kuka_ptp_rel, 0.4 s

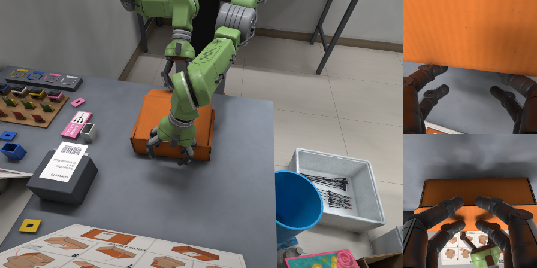R joints -51 -48 54 103 -4 -94 -15, 395 -14 100, 69 3 -73, -4 100 0, 14, tips 19 -15 146, 18 15 146, -18 16 146, -18 -15 146. L joints -13 27 33 39 156 116 68, 618 9 61, 1 -26 -97, -2 97 -26, 60, tips 19 38 147, 18 -38 147, -18 -38 147, -18 38 146. Torso joints 709. Base. Camera 982 140 634, -61 -7 -79, -15 99 3

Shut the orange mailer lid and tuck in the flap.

R: PTP_REL {A1 3.23, A2 2.53, A3 1.66, A4 -0.33, A5 -0.01, A6 0.37, A7 -4.45}
R: GRIP(14.5)
R: SET_thumb({thumb_x -0.7, thumb_y -1.1, thumb_z 1.0})
L: PTP_REL {A1 0.01, A2 0.06, A3 -0.05, A4 -0.05, A5 0.03, A6 -0.04, A7 0.00}
L: GRIP(60.4)
L: SET_thumb({thumb_x 0.5, thumb_y -0.2, thumb_z -0.9})
